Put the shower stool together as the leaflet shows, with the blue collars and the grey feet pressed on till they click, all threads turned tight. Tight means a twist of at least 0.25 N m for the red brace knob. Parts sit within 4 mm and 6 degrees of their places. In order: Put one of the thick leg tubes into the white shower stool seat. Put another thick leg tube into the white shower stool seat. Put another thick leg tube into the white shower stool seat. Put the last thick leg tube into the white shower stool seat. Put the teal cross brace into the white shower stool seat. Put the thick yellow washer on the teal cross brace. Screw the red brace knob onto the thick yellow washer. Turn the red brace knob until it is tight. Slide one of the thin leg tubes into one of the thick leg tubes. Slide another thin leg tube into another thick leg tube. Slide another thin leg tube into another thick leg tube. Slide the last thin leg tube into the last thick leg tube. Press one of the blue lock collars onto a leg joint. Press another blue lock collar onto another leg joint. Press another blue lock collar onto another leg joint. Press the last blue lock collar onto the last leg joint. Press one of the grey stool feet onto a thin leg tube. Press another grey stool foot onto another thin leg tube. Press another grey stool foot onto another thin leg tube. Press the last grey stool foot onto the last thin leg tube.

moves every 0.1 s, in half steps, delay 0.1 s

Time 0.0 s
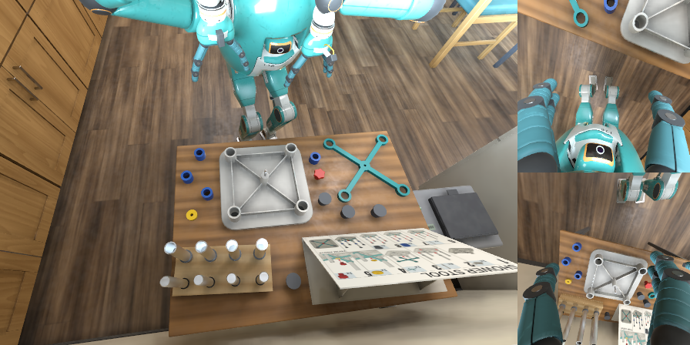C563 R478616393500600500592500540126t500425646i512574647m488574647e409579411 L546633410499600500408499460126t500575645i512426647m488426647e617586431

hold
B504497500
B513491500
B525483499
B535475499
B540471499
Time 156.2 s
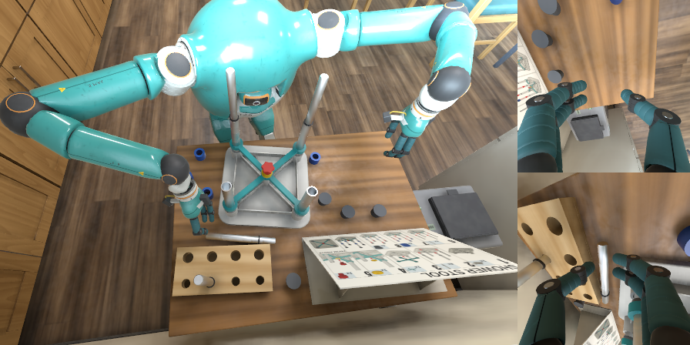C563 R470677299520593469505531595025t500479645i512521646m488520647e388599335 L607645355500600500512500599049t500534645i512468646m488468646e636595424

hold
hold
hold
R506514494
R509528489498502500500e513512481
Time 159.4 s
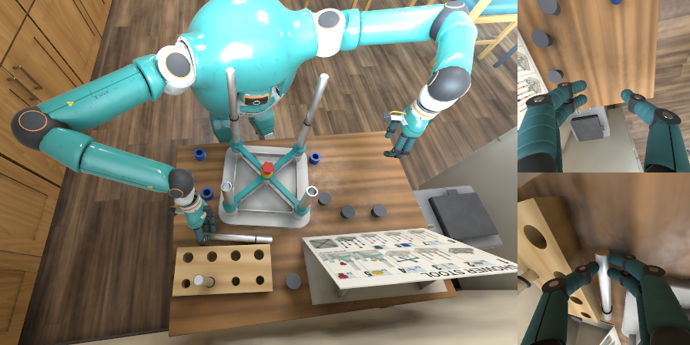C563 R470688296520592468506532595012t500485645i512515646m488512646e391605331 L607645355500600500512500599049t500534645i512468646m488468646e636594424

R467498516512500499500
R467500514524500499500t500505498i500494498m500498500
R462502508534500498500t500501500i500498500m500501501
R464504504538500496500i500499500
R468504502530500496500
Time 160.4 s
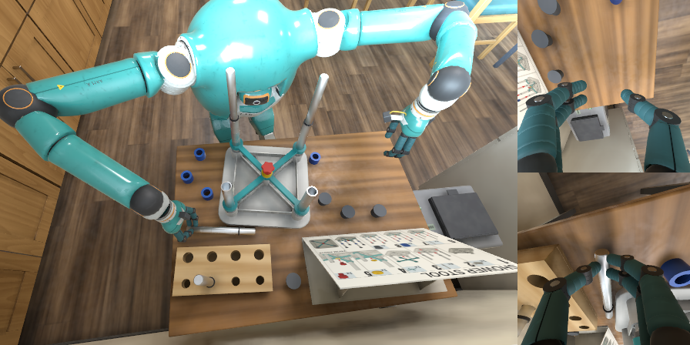C563 R456688300523597497505502600007t500487644i512512645m488510645e386598338 L607645355500600500512500599049t500534645i512468646m488468646e636594424

hold
hold
R500502500t500501500i500499500
R500500500t500500501i500499500m500499500
R500500500t500498500i500501500m500502500
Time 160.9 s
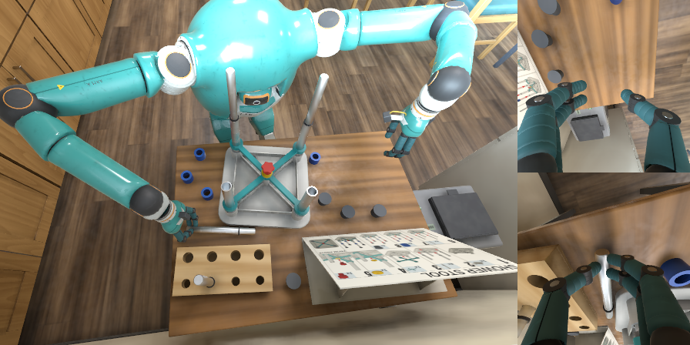C563 R456688300522597497505501600007t500488644i512512646m488510645e386598338 L607645355500600500512500599049t500534645i512468646m488468646e636594424

R502500500t500497500i500503500m500504500
R510504499500498506500t500495500i500504500m500505500
R520506499501496512500t500490501i500509501m500510501
R528506499501496516500t500489501i500509501m500510501
R530506498503498518500t500492501m500509501
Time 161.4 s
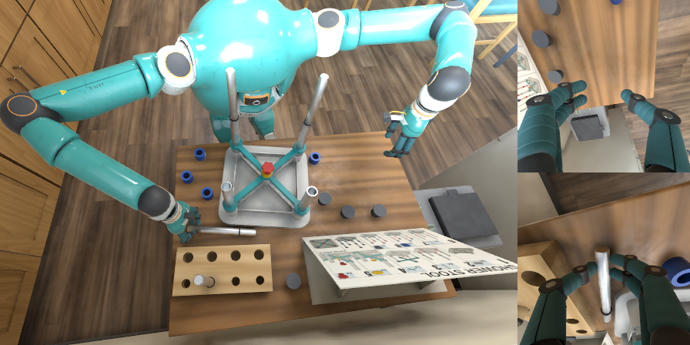C563 R458688300518598498504501600016t500482644i512516646m488515645e387600336 L607645355500600500512500599049t500534645i512468646m488468646e636594424

R532506496503498520500i500505500
R532506496501496520500
R524508499501496514500m500502500
R514508499500498508500
R506506500500500504500
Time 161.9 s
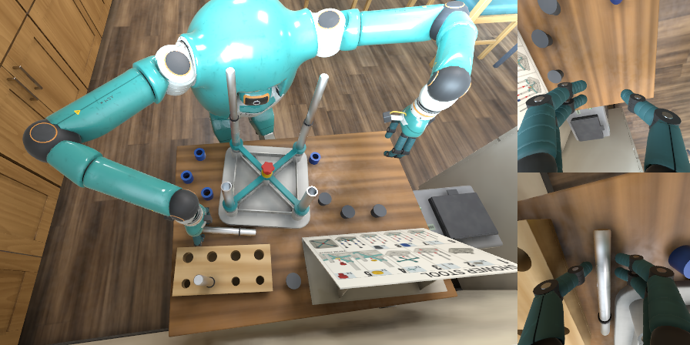C563 R466690299501600500501500600032t500475645i512524646m488524646e397608325 L607645355500600500512500599049t500534645i512468646m488468646e636594424

hold
hold
Rt500504500i500497500m500496500
Rt500512500i500489500m500489500
Ri500489500m500489500
Rt500510500i500489500m500489500
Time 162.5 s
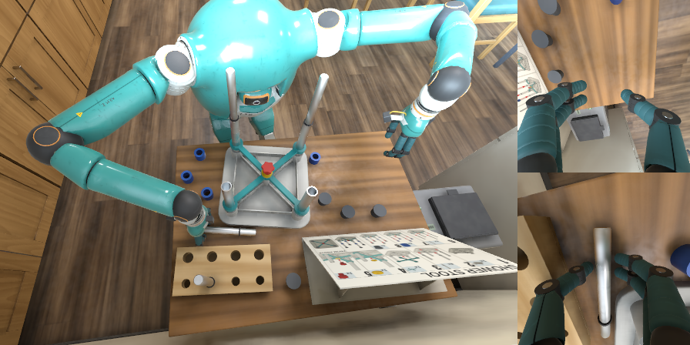C563 R466691299500600500501500600026t500478645i512522646m488521646e398609324 L607645355500600500512500599049t500534645i512468646m488468646e636594424

Rt500507497i500495498m500496498
Rt500517491i500487494m500488494
Rt500527484i500480490m500480490
R500500500t500527484i500479490
Rt500527485i500478490m500478490
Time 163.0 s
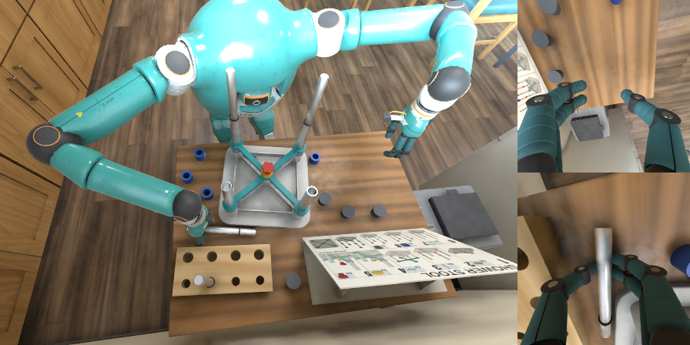C563 R466691299500600500501500600016t500484645i512517646m488517646e398609324 L607645355500600500512500599049t500534645i512468646m488468646e636594424

Ri500477490
Rt500526486
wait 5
R500486500
R500472500
R500460500
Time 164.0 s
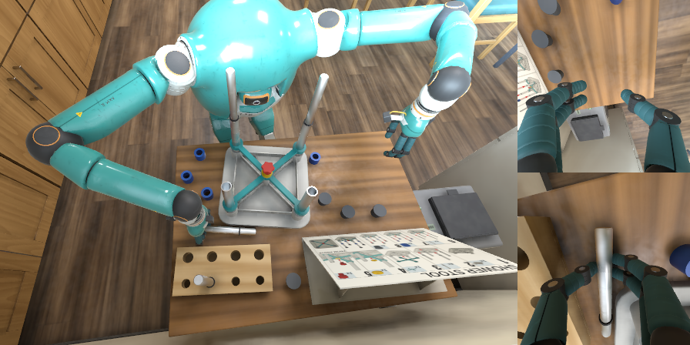C563 R466690299500600500501500600015t500485644i512517646m488517646e398608324 L607645355500600500512500599049t500534645i512468646m488468646e636594424

R500454500
R502454498500508500500
R502458496500516500500
R504450492502532500500e502480502
R507436488502546502500e508474498
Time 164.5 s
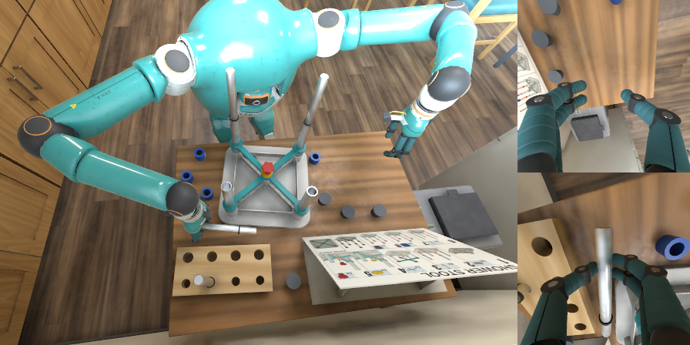C563 R466679299500600499505501600015t500485644i512517646m488517646e397604326 L607645355500600500512500599049t500534645i512468646m488468646e636594424

R511422483502556504500
R515414483502560504500
R519412483504562506500
R521412487506564508500
R526412491511564509500
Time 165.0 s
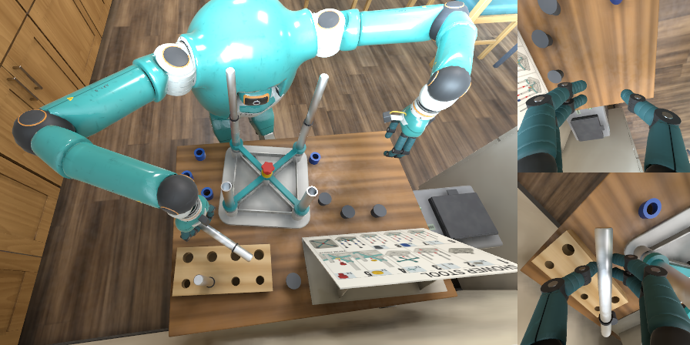C563 R469660295498600501549500587015t500485644i512517646m488517646e401598323 L607645355500600500512500599049t500534645i512468646m488468646e636594424

R528410495513562511500
R532410500517560511500e557474473
R538410506521560511500e559468477
R543412512525558511500e561456483
R547414518528556509500e558446491
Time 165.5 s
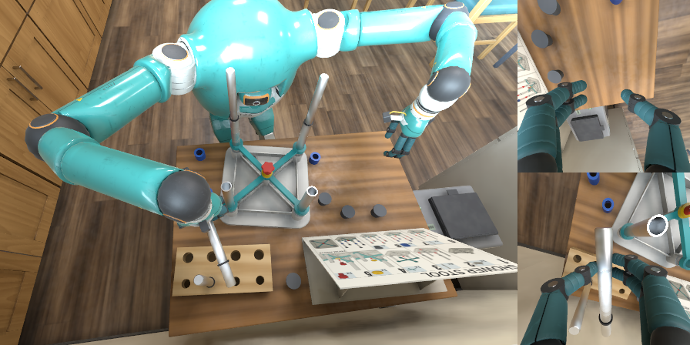C563 R477633295493598518592500540015t500485644i512517646m488517646e415593316 L607645355500600500512500599049t500534645i512468646m488468646e636595424

R551414521532556504500e552440499
R553416525536554502500e548454499
R558422529540552498500
R562426529540550494500
R564430529540548490500
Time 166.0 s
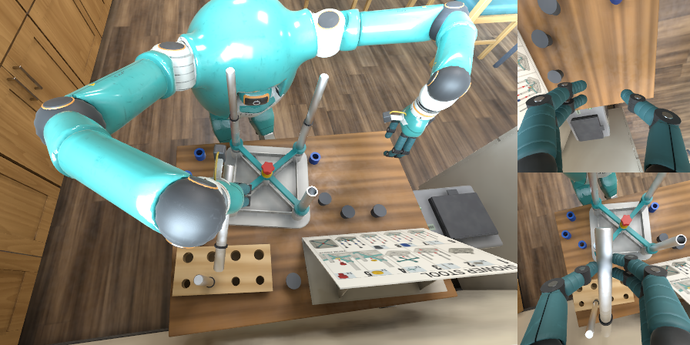C563 R491610302505587548599500490015t500485644i512517646m488517646e429581315 L607645355500600500512500599049t500534645i512468646m488468646e636594424

R568434528541548486500
R571442526541548482500t500525487m500477490
R573450522539548480500
R575458518537548476500e474538493
R577464514535548472500e466556492
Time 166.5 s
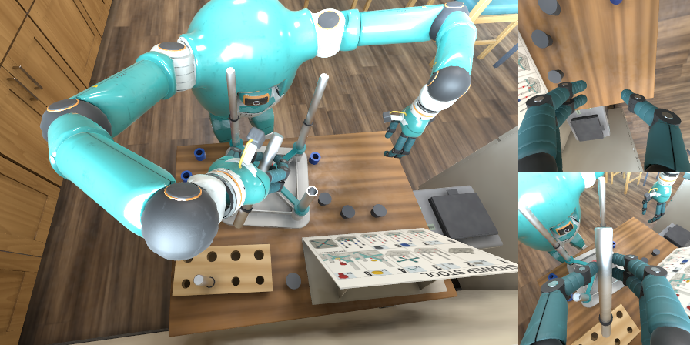C563 R511593310541562566585500447015t500485644i512517646m488517646e430581314 L607645355500600500512500599049t500534645i512468646m488468646e636594424

R577474510530550470500e464562492
R574484506526550467500e458570496
R570500504524550465500e458578498
R562514503520548463500e460578502 Le500500500
R546526504514544465500e464578506
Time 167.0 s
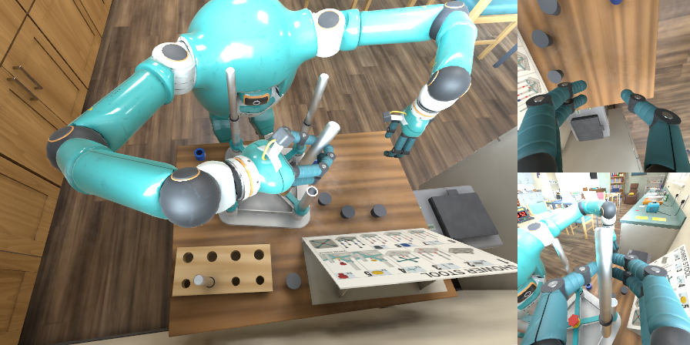C563 R531586313578531554557499418015t500485644i512517646m488517646e421598312 L607645355500600500512500599049t500534645i512468646m488468646e636594424

R530534502511538471500e470570508
R516532503507526478500e474554509
R506522502503516486500e484538507
R500512502500508492500e490522505
R500508502e500518500
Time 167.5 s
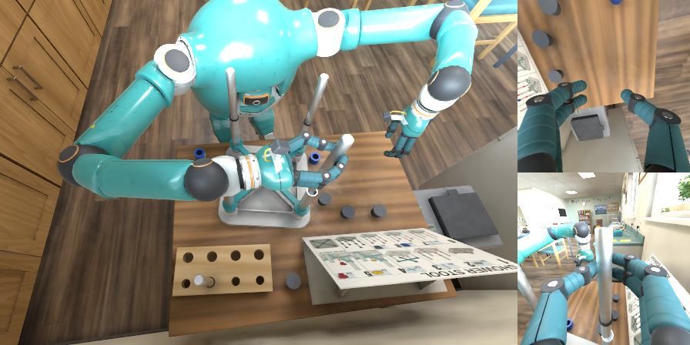C563 R541592313596502526526499404015t500485644i512517646m488517646e414614314 L607644355500600500512500599049t500534645i512468646m488468646e636594424

Re500512500
hold
Re500504500
Rt500525488i500476489
hold
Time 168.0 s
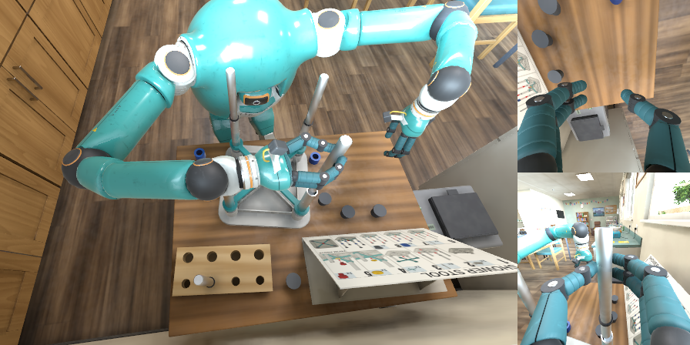C563 R541593313597501525525499403015t500485644i512517646m488517646e414616314 L607645355500600500512500599049t500534645i512468646m488468646e636594424

R500500500
R500502500
R500508502498500500500
R500516504498500498500e504522500
R500520502498500498500e500530502
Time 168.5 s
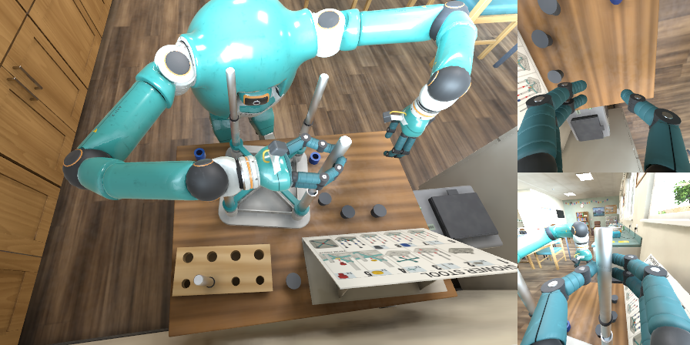C563 R541594313597501525525498403015t500484645i512517646m488516646e414617314 L607645355500600500512500599049t500534645i512468646m488468646e636594424

R500524502e502528502
R500526502
R502536500
R500540500
R500542500
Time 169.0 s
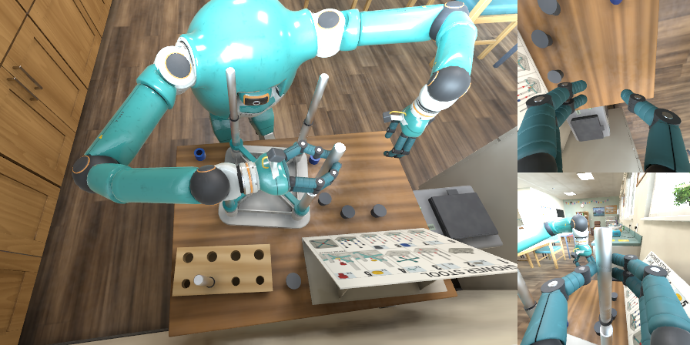C563 R541601314597500525525497403015t500484645i512517646m488516646e414624315 L607645355500600500512500599049t500534645i512468646m488468646e636594424

R500536500
R500528500
R500516500
hold
hold
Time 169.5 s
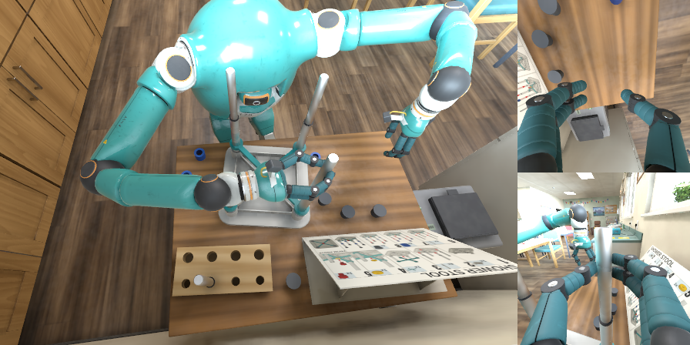C563 R541609314597500525525497403015t500484645i512517646m488516646e414630316 L607645355500600500512500599049t500534645i512468646m488468646e636594424

Rt500514495i500488496m500488496
R498502500t500499500i500499500m500499500
Rt500499500i500501500m500501500
Rt500498500i500503500m500503500
Rt500497500i500504500m500504500
R498500498t500501499i500499499m500499499
R488498497t500495500i500504500m500504500
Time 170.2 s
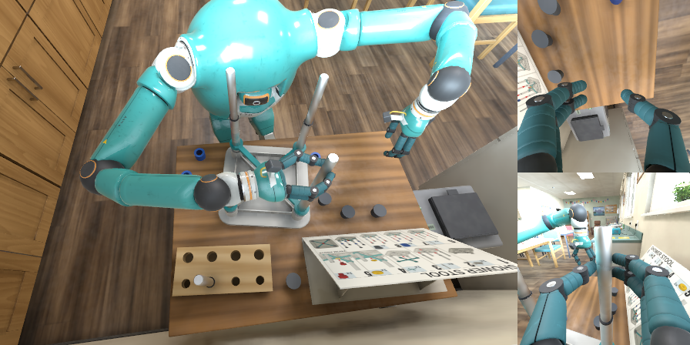C563 R541609314597500525525497403022t500481645i512520647m488519646e413630316 L607645355500600500512500599049t500534645i512468646m488468646e636594424

R474498493t500495500m500504500
R460500492t500494500
R449500487500498502500i500503500m500503500
R435498479497494510500t500498500e461498522
R420496468493490520500e467488518
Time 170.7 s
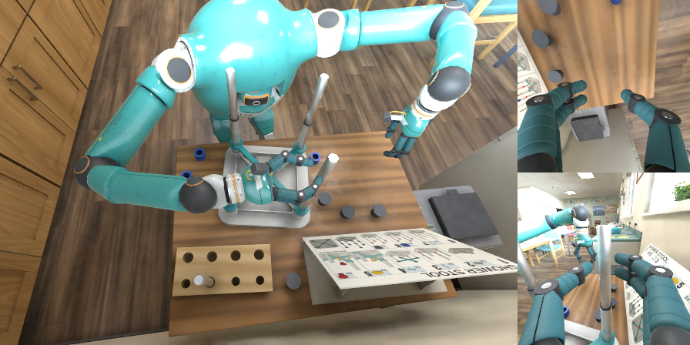C563 R534609312597500525525497403031t500476645i512523646m488523646e407631320 L607645355500600500512500599049t500534645i512468646m488468646e636594424

R416498456490484535500e488466501
R417498446485476549500
R429496442479474555500
R441498441475474555500
R449500445473474555500
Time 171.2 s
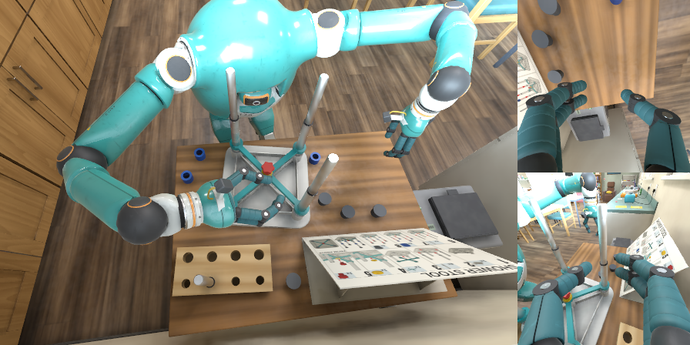C563 R511610299585536538542497409033t500475645i512525646m488524646e406620318 L607645355500600500512500599049t500534645i512468646m488468646e636594424

R455500446469472556500e578422464
R457502448467472556500e577420472
R459502450463474554500e569424482 Le500500500
R459504448461474550500e554422495
R457502448456474548500e538424504
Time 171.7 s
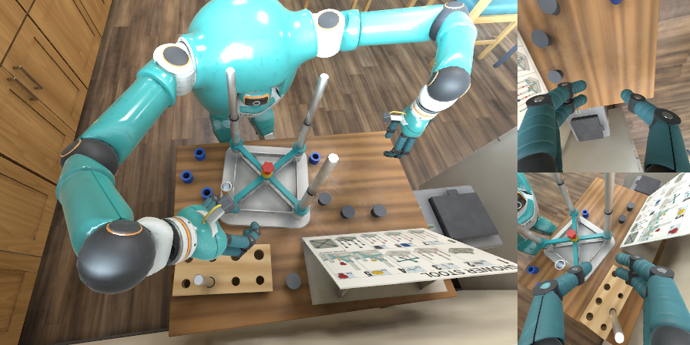C563 R499611286550577539562499421033t500475645i512525646m488524646e425602310 L607645355500600500512500599049t500534645i512468646m488468646e636594424

R453504446454474546500e526434509
R451506444452474545500e511442513
R451514444450474543500e493446518
R451524448450474539500e475464519
R458540458454476532500e463492514
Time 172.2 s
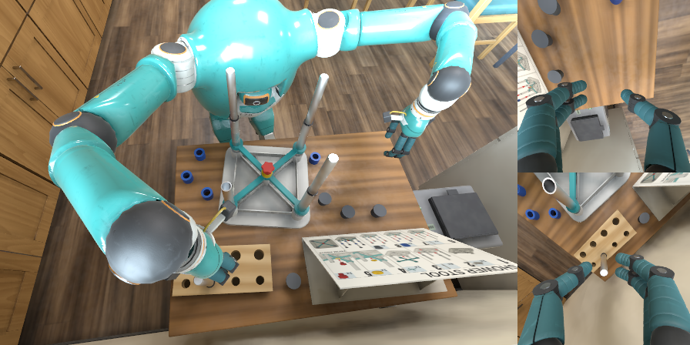C563 R484613269503600504581500441033t500475645i512525646m488524646e430585313 L607645355500600500512500599049t500534645i512468646m488468646e636594424

R468552470457480526500
R481554483467486520500
R492546492479490513500
R498532496486494507500
R500522498492496502500
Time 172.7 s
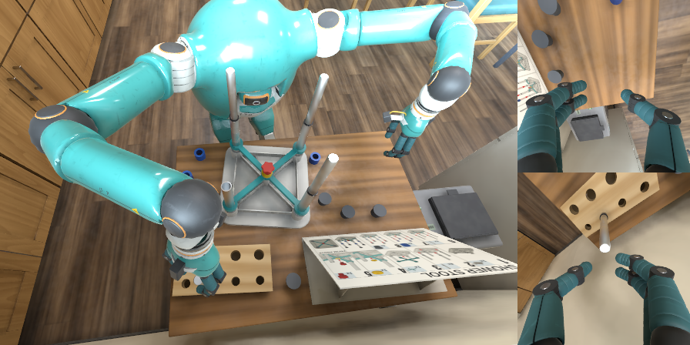C563 R476624261484594471589501454033t500475645i512525646m488524646e421586315 L607645355500600500512500599049t500534645i512468646m488468646e636594424

R500512500
R500506500
hold
hold
hold
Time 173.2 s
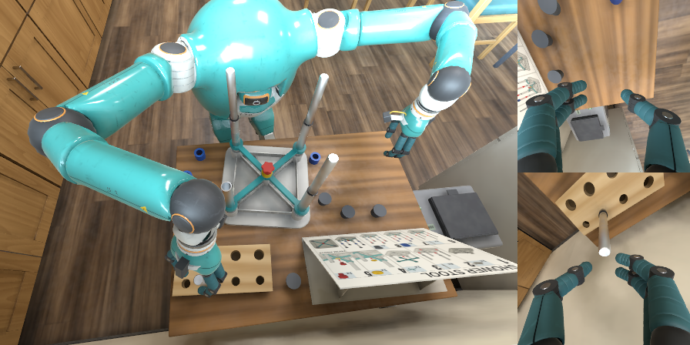C563 R476628261483592466590501457033t500475645i512525646m488524646e420587315 L607645355500600500512500599049t500534645i512468646m488468646e636594424

R500522502
R502544502
R500554500502502502500
R500550500t500503500i500496500m500496500
R500542502500500500500t500511500i500489500m500489500
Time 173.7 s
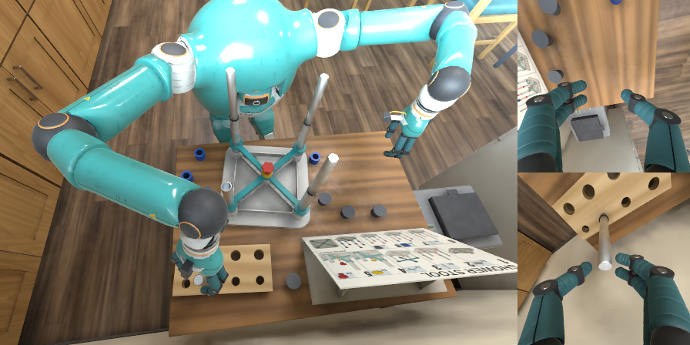C563 R476637261482593467590502456033t500475645i512525646m488524646e419590315 L607645355500600500512500599049t500534645i512468646m488468646e636594424

R500530502t500511500i500489500m500489500
R500516500t500511500i500489500m500489500e500500500
Rt500504499i500496499m500496499e498496502
Rt500511495i500492497m500492497
Rt500518490i500487493m500486493
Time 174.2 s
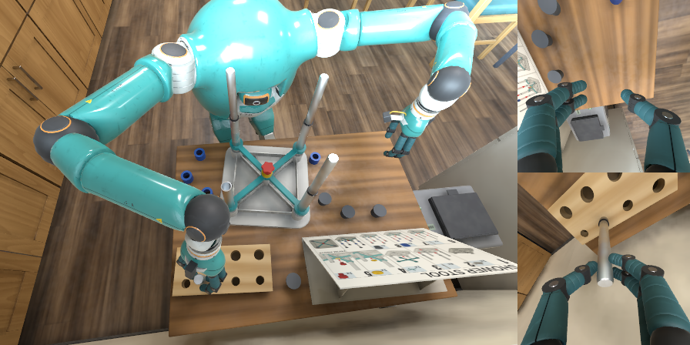C563 R476643261482592466590501456015t500483646i512515647m488515647e419592315 L607645355500600500512500599049t500534645i512468646m488468646e636594424

Rt500519490i500486494m500485493
Rt500520491i500485494m500483493
hold
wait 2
R500484498
R500468498
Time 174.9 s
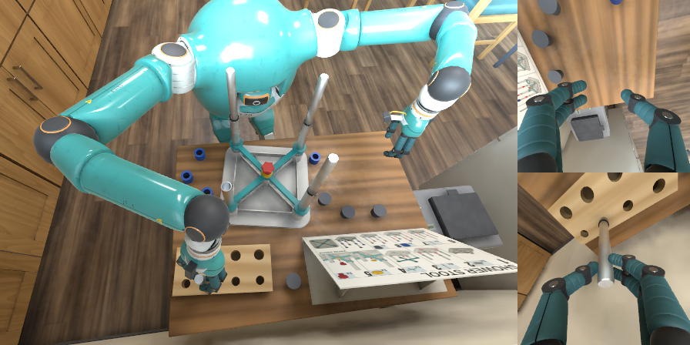C563 R476643261482593466590501456012t500485645i512514646m488514646e419592315 L607645355500600500512500599049t500534645i512468646m488468646e636594424

R502454500
R502444500500498500500
R502426504500492500500
R503410514500486500500
R506400536500472500500e489460519
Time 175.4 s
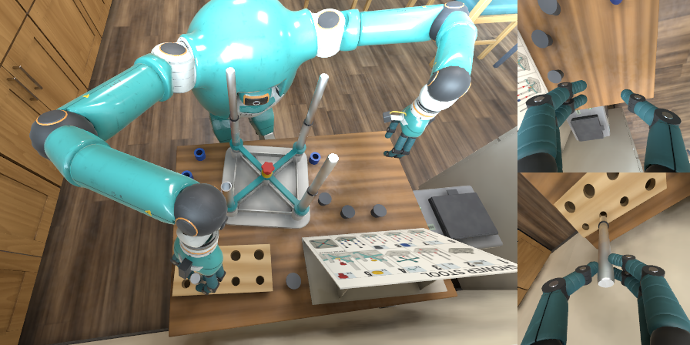C563 R477629261483593466591501458012t500486645i512514646m488514646e420588315 L607645355500600500512500599049t500534645i512468646m488468646e636594424

R509396556502458500500
R512402573502448500500
R514410583502440498500
R515414587502436498500
R515416591504434500500
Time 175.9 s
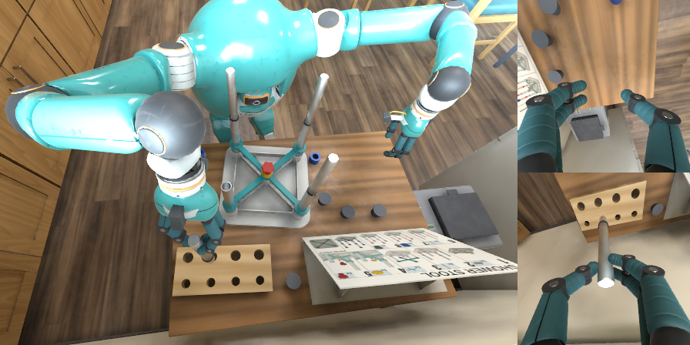C563 R479603277498593463600501497012t500486645i512514646m488514646e415579321 L607645355500600500512500599049t500534645i512468646m488468646e636594424

R517418591504436500500e493472518
R517418589504438500500e501470516
R514426585504442500500e509472512
R514438577502448502500
R511462565502454502500
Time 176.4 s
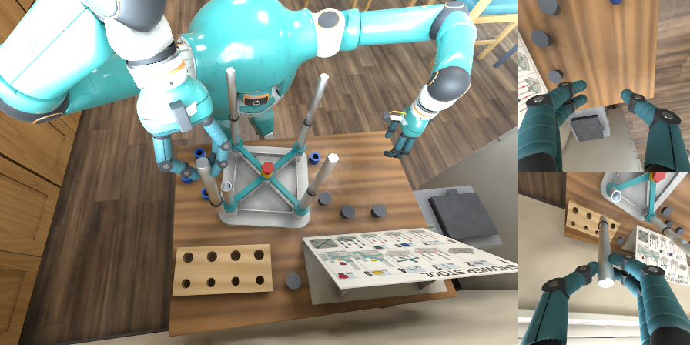C563 R483582301518594471585501553012t500486645i512514646m488514646e413572326 L607645355500600500512500599049t500534645i512468646m488468646e636594424

R511490556502458500500
R508518538502466500500
R503534520502476500500
R500532508502486500500
R500522502502492500500
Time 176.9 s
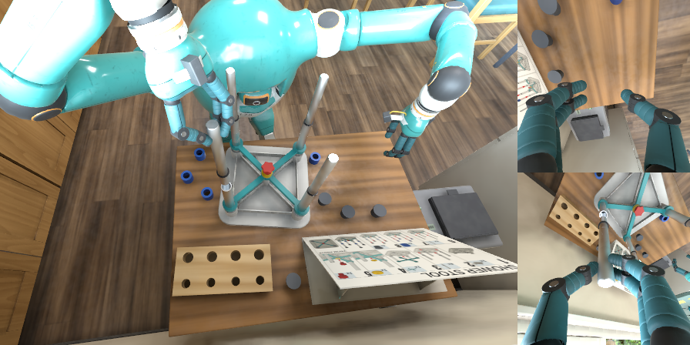C563 R486581314525594479562501579012t500486645i512514646m488514646e412573326 L607645355500600500512500599049t500534645i512468646m488468646e636594424

R502512500
hold
R500502500
hold
hold
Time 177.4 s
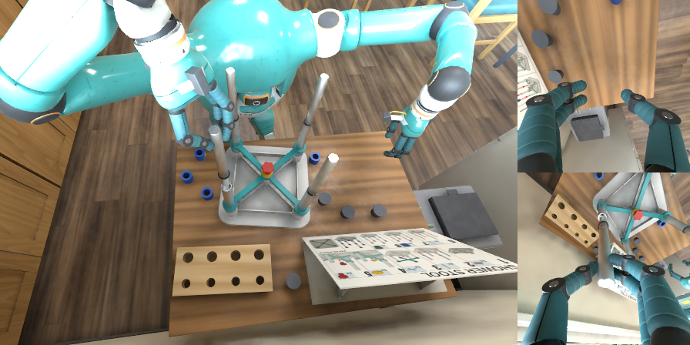C563 R486584314526595481559500581012t500486645i512514646m488514646e410574326 L607645355500600500512500599049t500534645i512468646m488468646e636594424

hold
R500506500
R500514500
R500518500498500502500
R500520500
R500520500
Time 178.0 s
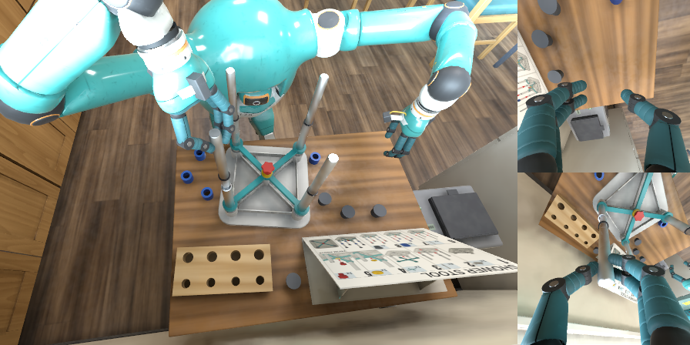C563 R486586314526595481559501581012t500486645i512514646m488514646e409575326 L607645355500600500512500599049t500534645i512468646m488468646e636594424

R500522500
R500528500
R500536500e480508509
R500538500
R500536500
